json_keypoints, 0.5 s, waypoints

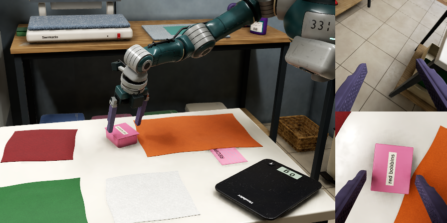R 368 -463 59, -14 -32 -94, -91 42 -1, 80. L 311 336 98, 70 -33 -63, -18 -94 30, 80. Camera 1247 196 578, -79 -46 -40, -51 86 2
{"right": {"points": [385.3, -424.6, 171.8, 413.7, -483.6, 59.6, 323.1, -441.9, 59.0]}, "left": {"points": [227.1, 375.9, 173.3, 302.7, 289.0, 112.9, 320.3, 382.8, 82.9]}}

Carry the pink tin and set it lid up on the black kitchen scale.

{"right": {"points": [385.5, -425.9, 138.8, 412.6, -484.3, 25.9, 322.6, -441.5, 26.2]}, "left": {"points": [227.1, 375.7, 173.1, 302.6, 288.8, 112.6, 320.3, 382.6, 82.6]}}
